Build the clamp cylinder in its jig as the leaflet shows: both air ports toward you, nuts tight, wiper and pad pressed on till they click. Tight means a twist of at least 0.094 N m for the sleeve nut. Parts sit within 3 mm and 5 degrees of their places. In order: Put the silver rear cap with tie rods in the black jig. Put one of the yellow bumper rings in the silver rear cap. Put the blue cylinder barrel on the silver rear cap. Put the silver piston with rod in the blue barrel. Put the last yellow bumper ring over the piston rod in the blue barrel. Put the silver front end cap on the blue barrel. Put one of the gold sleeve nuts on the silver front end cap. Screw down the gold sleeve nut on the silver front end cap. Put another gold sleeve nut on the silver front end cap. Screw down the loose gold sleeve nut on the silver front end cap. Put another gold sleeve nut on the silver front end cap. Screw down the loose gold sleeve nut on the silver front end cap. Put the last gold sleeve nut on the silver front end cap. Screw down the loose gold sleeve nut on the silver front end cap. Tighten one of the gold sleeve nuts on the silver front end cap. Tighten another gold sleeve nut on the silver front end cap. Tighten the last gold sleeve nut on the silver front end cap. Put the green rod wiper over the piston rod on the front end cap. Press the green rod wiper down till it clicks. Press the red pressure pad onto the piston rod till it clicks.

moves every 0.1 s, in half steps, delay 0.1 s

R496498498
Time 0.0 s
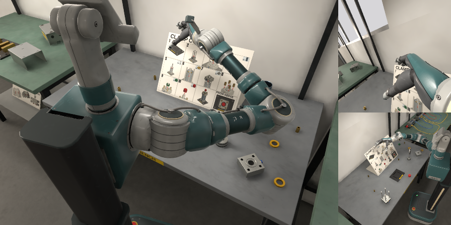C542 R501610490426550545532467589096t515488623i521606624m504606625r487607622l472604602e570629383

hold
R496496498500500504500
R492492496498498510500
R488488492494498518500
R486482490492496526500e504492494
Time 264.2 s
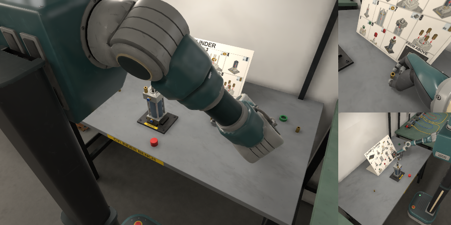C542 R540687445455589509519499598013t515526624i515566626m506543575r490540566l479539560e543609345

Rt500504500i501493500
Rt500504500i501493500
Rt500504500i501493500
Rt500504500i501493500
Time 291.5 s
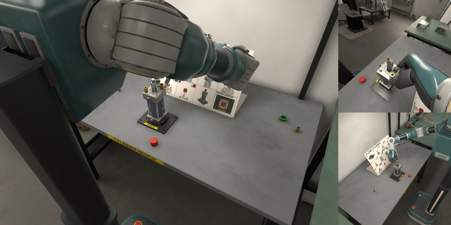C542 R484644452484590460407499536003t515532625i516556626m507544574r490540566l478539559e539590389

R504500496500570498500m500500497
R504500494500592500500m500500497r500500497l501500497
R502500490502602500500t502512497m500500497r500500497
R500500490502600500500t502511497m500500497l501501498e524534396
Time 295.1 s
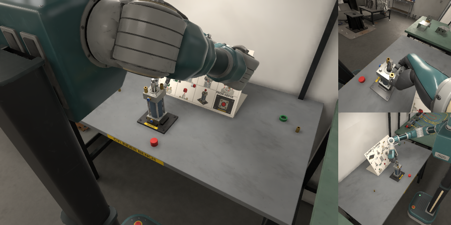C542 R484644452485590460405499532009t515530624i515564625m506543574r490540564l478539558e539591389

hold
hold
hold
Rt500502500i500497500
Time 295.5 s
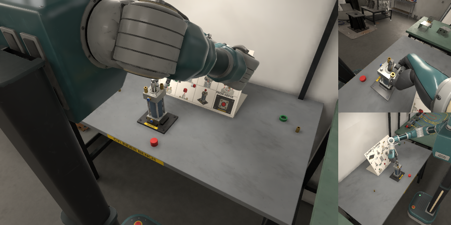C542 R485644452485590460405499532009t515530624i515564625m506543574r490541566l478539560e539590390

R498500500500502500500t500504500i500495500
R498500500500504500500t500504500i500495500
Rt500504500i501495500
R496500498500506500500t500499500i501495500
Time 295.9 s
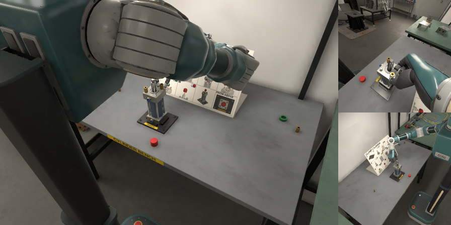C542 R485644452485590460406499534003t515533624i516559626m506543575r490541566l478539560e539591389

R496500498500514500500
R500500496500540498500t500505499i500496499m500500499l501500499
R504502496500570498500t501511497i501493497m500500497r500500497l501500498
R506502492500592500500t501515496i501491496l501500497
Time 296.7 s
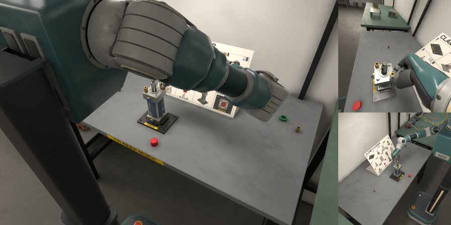C542 R486644452460590485464500593001t514534624i516557625m506544570r491540562l480539556e550596365

R492500492500592500500m500500497r499500497l500500498e455564431
R492502492502594500500
R490502494500600498500m500500497r500501497l500501498
R490500494500606498500
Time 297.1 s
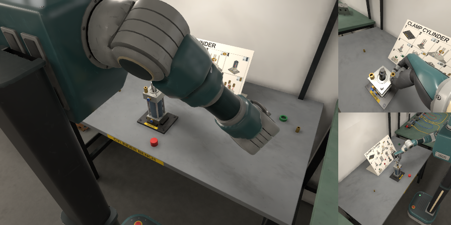C542 R486644451459590516536500593001t514535624i516558625m506544566r490540558l479539553e537613348

R490500494500606498500t504510497m500500497
R490500496500596498500m500501498r500501499l500501499e368556506
R492500498500562498500
R494500500500528498500
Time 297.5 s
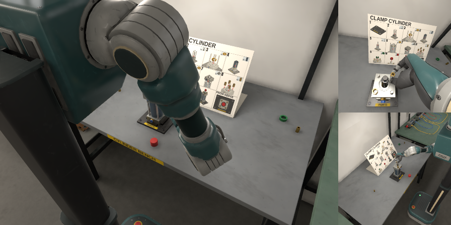C542 R486644450476590537583500555002t514535624i516557625m507545563r490542557l478541551e513625347

Rt505511497m500500499r500501499l500501499
R496502500498500500500
hold
R494500502
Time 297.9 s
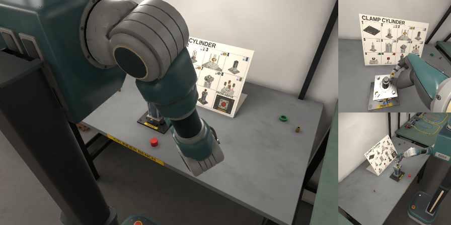C542 R486645450477590537585500553002t515534624i516557625m507545563r490542556l478542551e512625347

hold
R496500502500492498500t502506498i501494498
R496502502500480498500t499500500i500499500
R498502504498458500500t500499500i500501500
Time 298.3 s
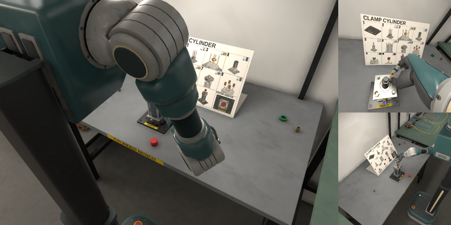C542 R486645450476590537583499556002t514534624i516558625m507545563r490542556l478542551e513625347

R500502506498434500500t501498500i500502500e594464496
R502502506498414500500t501498500i500502499
R502502504498400500500t500497500
R500500506500396500500i500502500
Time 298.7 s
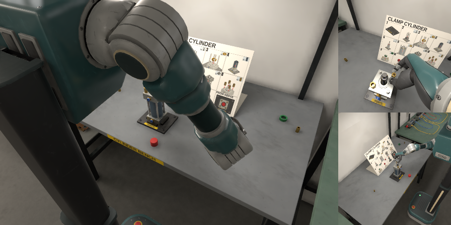C542 R486645451463590521548500588006t515532624i516560625m507545562r490542556l478542551e529619347

R500498506500402502500i499503500m500500502r500499502l500499501
R498496508500408502500m500499507r500498506l501498505
R498496508500410502500m500499505r500499505l500499504
R498498508500408500500t501500500m500498505r500499503l501498504
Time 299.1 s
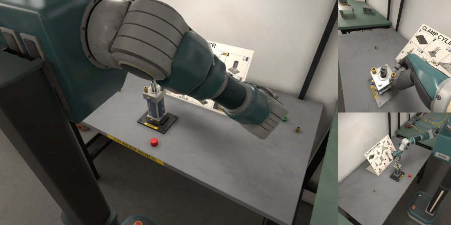C542 R485645452458590490476500597009t514530624i515564625m507544568r490541561l478540554e550599360

R494498508500404500500m500498504r500500502l501499504
R490498506500396502500r500500502l501499504
R488496506498396502500m500500502r500500502
R488496504498402502500m500501502r500500502
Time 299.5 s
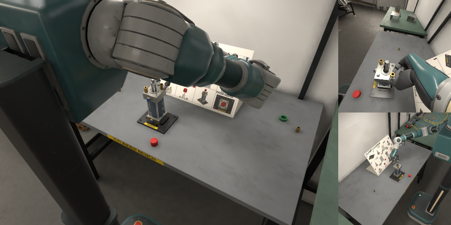C542 R485645452471590468425499566008t515530624i515564625m507542571r490541563l479539558e548594374

R490496500500430500500r500500502l500500501
R494498498500466500500r500500502
Rm499501501
Rm499501501
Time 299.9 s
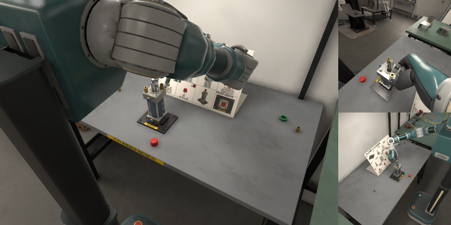C542 R484644452485590459405499532009t515529624i515564625m507543573r490540565l479539560e538590390

Rm500501501
hold
hold
R498500498t500504500i501496500
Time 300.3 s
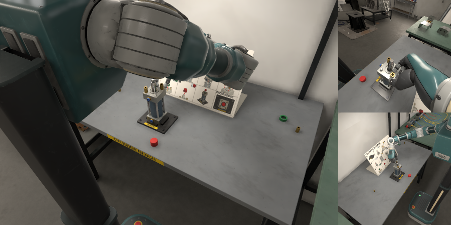C542 R484644452485590459405499532009t515530624i515564625m507543574r490540566l479539560e538590390

hold
R498500498500502500500t500504500i500496500
R498500500500504500500t500499500i500496500
R498500500500506500500i500496500
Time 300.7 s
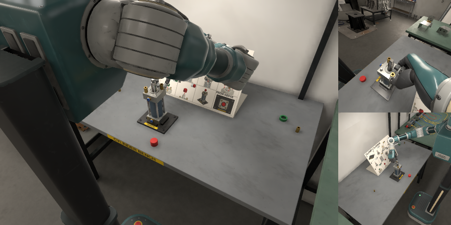C542 R485644452485590460406499533004t515532624i516559625m507544574r490540566l479539560e539591389

R498500498500510498500i501496500
R500500498500532498500t500503499i500498499
R502500496500562500500t501508498i501494497m500500498r500500499l500501498
R506502492500586500500t501512497i501491496m500500497r500500497l501500497
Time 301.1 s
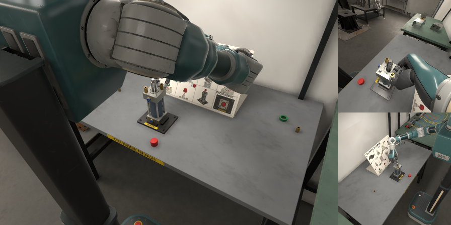C542 R485645452477590464415500553003t515532624i516557625m507544574r490540565l479539559e543593382

R504500490500600500500t501512497m500500497l501500497
R500500490500602500500m500500497r500500497l501500497e530528394
R498500490502596500500t501509498i502490497m500500497r500500497e510536406
R496502492502590500500m500500497l500500498e487546418
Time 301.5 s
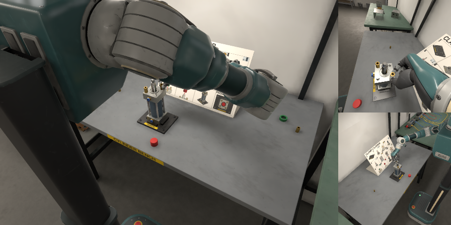C542 R486644452460590483460500592001t514534624i516558625m507544570r491540562l479539556e550596367

R494502492500590500500i502489496m500500497r499500497l500500498e463560429
R492502492500592500500
R490502492500600498500m500500497r500501497l500501498
R490502492500608498500
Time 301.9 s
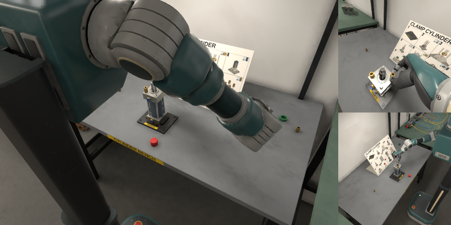C542 R486644451457590510522500598001t514534624i516557625m507544567r490540559l479539553e544607352

R490500492500608498500t503509497m500500497l500501498
R488500494500602498500m500501498r499501499l500501499e362562504
R490500496500572498500
R492500500500536498500
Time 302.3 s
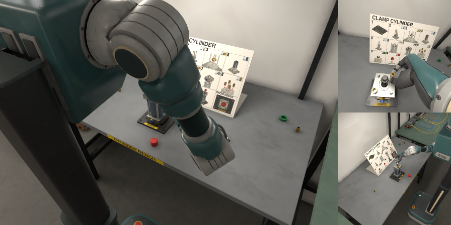C542 R486645450474590535580500560002t514534624i516558625m507545563r490541557l478541551e518623346

Rt504508498m500500499r500501499l500501499
hold
hold
hold
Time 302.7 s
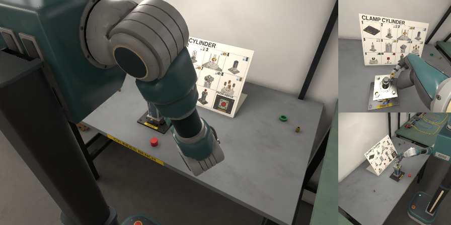C542 R486645450477590537585500553002t514534624i516557625m507545562r490542556l478542551e512625347

Rt503510497i501491497r500501500
R494500502500494500500t502506498i501494498
R496502502498482500500t500501500i500499500r500499500
R498502502498462500500t500499500i500501500r500499500
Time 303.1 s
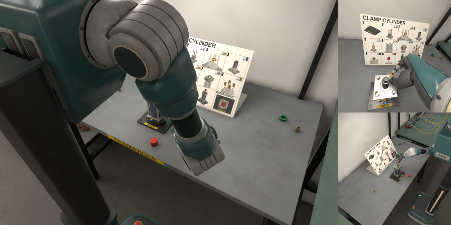C542 R486645450475590536582500557003t514534624i516558625m507545562r490543556l478542550e514624347

R500502504498438500500t500498500i500501500
R500502504500418500500t500497500i500501499e614448500
R500500506500402500500i500501499
R500500506500398500500t500499500
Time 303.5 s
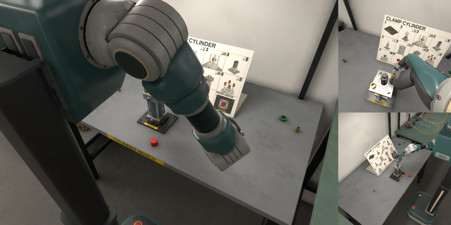C542 R485645451463590522551500586006t514531624i516560625m507545562r490542556l478542550e527619347

R500498506500400502500
R500498506500406502500t501500500i500502500m500499503r500499502l500499502
R500496508500410502500i500502501m500499504r500499503l501497503
R498498508500410500500i499502501m500499508r500499507l500499504
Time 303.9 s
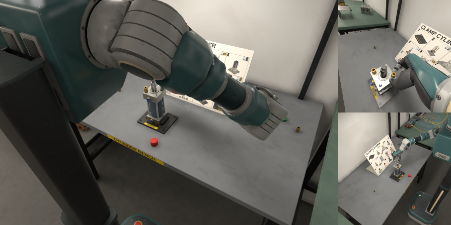C542 R485645451457590494486500599007t514531624i516561624m507544564r490541557l478541552e548602356

R494498508500404500500t500499501i499501501m499500505r500499506l501498504
R490498508500396502500i499501500l501499505
R488496506500396502500m500500502r500500502
R488496504500400502500m500500502r500500502l500500503
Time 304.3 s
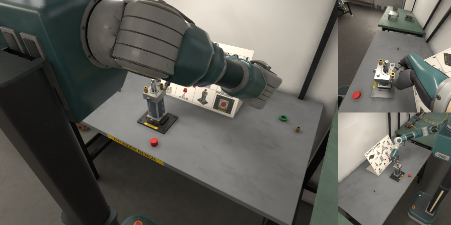C542 R485645452470590469428499569009t514530625i515564625m506544570r490540564l479539557e548594374

R492496502500424500500m500500502r500500502
R494496500500460500500m500500502
Rm500500502
Rm500500502
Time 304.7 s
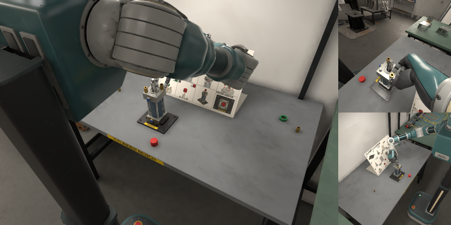C542 R484644452485590460405499532009t514529625i515564625m506543573r490540566l479539559e539590390

hold
hold
hold
Rt501507499i501495500
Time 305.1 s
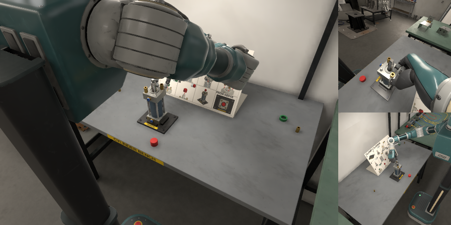C542 R485644452485590460405499532009t514530625i515564625m506543574r490540566l479539559e539590390

R498500498
R498500498500502500500t500506500i500495500
R496500498500504500500t500499500i500495500
R496500500500506500500i500495500
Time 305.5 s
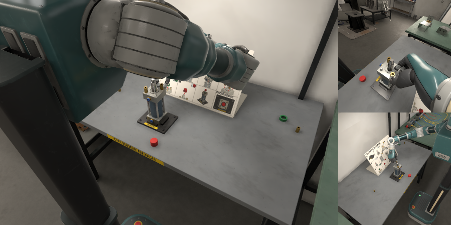C542 R485644452485590460406499534003t515533625i516559626m506543574r490540566l479539559e539590389

R498500498500514498500t501505498i501498499
R500500498500540498500t501511497i501495498m500500499r500500499l500501499
R504500496500570500500t501515496i501492497m500500497r500500497l501500497
R504500492500592500500t502515496i501491497l501501497
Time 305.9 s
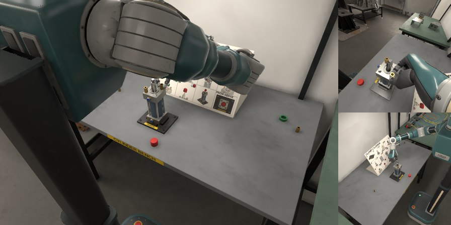C542 R485645452476590465418500557002t514534624i516557625m506543573r490540565l479539558e544593381

R502502490500602500500m500500497r500500497e544524393
R500502492500600500500i502490496m500500497r500500497l501500498e522534396
R498502492500594500500i502489496m500500497l500500498e501542410
R494502492500592500500t503512497m500500497r500500497l500500498e481550422
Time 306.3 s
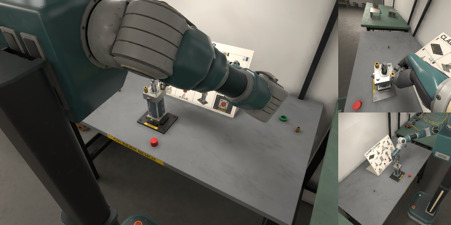C542 R486644451460590485464500593001t514535624i516558625m506544569r490540561l479540555e550597365

R492502492500592500500e455564429
R492502492500594498500m500500497r500501497l500501498
R490502494500600498500
R490502494500608498500m500500497l500501498
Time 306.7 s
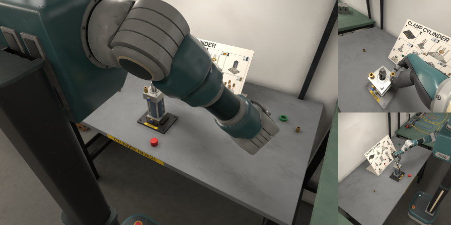C542 R486645451459590515535500594001t514535625i516558625m507544566r490541558l479541553e537613348

R490502494500608498500r499501499
R490502496500596498500e368556506
R492500498500562498500t504512496m500501499r500501499l500501499
hold
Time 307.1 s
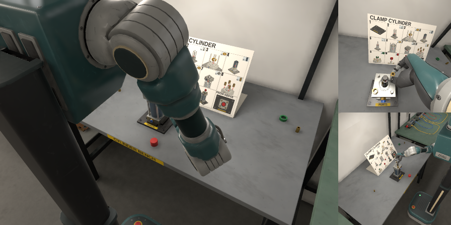C542 R486645450474590536582500558001t514535625i516558625m507544564r490542557l478541552e516624346

hold
Rr499501499
hold
Rt504511497i501490497
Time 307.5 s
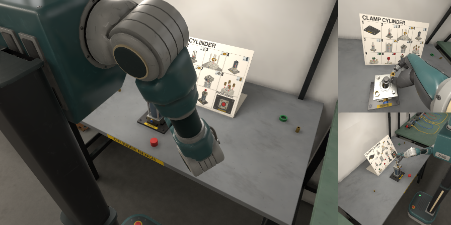C542 R486645450477590537585500553001t514535624i516558625m507545563r490542556l478542551e512625347

R496502502498490500500t502505499i501496499
R498502504498476500500t500499500i501500500r501500500
R500504504500454498500i500501500
R500502506500430498500t500498500i499501500e598462496
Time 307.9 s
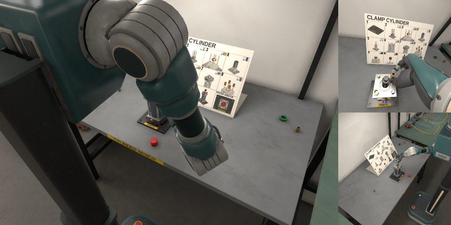C542 R486645451472590533575500566004t513533625i516559626m507545563r490543556l478542551e518623346

R502502504498410500500t500498500i499502500
R502500506498398500500t500496500i499504500
R500500506498398502500i500503500
R500498506500402502500m500500501r500499501l500499501
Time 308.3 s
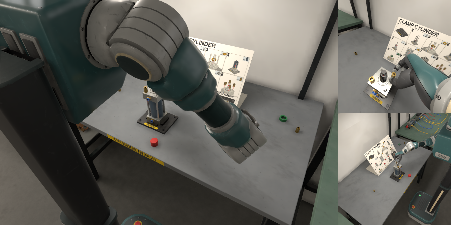C542 R485645451459590512528500596008t513530625i515562626m507545563r491543556l478542551e536614348

R498498506500408502500t501499500m500498504r500499504l500498504
R498498508500410500500t501500500m500499507l500499503
R496498508500408500500m500500505r499499506l501499505
R494498508500402502500m500500503l500500503
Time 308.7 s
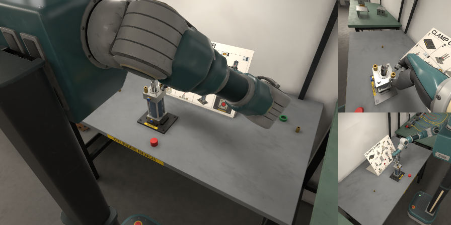C542 R486645452462591482458500591009t514529625i516564626m507544569r490541561l478540555e551596365

R490498506500396502500m500500502r500500503l500500503
R488496506500396502500m499500502r500500502l500500502
R488496504500404500500t501500500m499500502r500500502
R492496500498438500500m500500502r500500502
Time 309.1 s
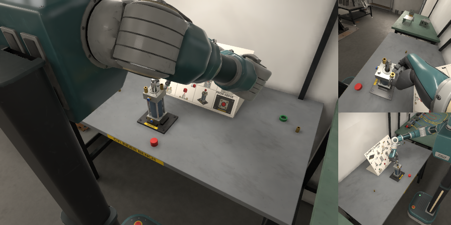C542 R485645452481590462410499543009t514529625i516564626m506543571r490541564l478540558e541592386

R496498498498472500500m500500502l501499501
Rm500500502
hold
hold
